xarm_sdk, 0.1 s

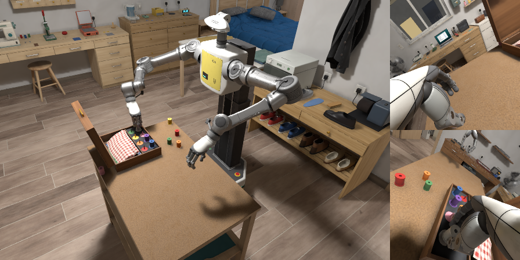R 629 -76 96, 0 -1 -100, 16 99 -1, 23, tips 15 30 134, 25 67 135, 7 70 135, -11 64 131. L 564 498 193, 9 -6 -99, -99 -9 -9, 50, tips 13 -18 134, 25 -83 136, 7 -83 135, -11 -84 131. Base. Camera 1090 1250 1054, -46 -67 -59, -83 55 2
right.set_servo_cartesian([628.9, -75.6, 96.3, -179.7, 0.3, 170.5])
right.set_gripper_position(186)
right.move_thumb(15.1, 29.7, 134.1)
right.move_index(25.1, 67.2, 135.2)
right.move_middle(6.7, 70.1, 135.0)
right.move_ring(-11.1, 63.6, 130.8)
left.set_servo_cartesian([564.1, 498.2, 192.8, -175.1, -4.0, -85.0])
left.set_gripper_position(406)
left.move_thumb(13.2, -17.6, 134.1)
left.move_index(24.7, -83.5, 135.6)
left.move_middle(6.6, -83.3, 135.5)
left.move_ring(-11.3, -84.3, 131.4)
base.move(0.0, 0.0, 0.0)

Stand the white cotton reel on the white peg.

right.set_servo_cartesian([628.9, -75.7, 90.5, -179.6, 0.3, 170.6])
right.set_gripper_position(62)
right.move_thumb(16.1, 43.5, 130.2)
right.move_index(23.9, 58.0, 132.3)
right.move_middle(6.5, 66.7, 133.8)
left.set_servo_cartesian([564.1, 498.2, 192.7, -175.1, -4.1, -85.0])
left.set_gripper_position(409)
left.move_thumb(12.8, -17.5, 134.0)
left.move_index(25.5, -83.3, 135.4)
left.move_middle(6.5, -83.8, 135.9)
